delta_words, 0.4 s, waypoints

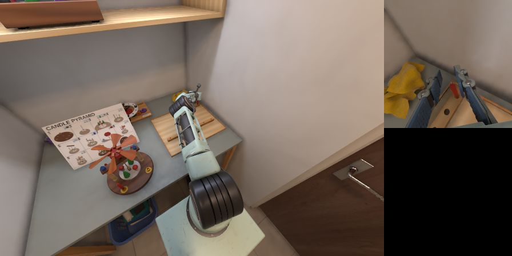R 53 654 986, 19 50 84, 97 2 -22, 30. Base. Camera 789, 0 74 67, 100 0 0

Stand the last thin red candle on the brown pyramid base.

R down 56 away 2 tipaway 0 close 6
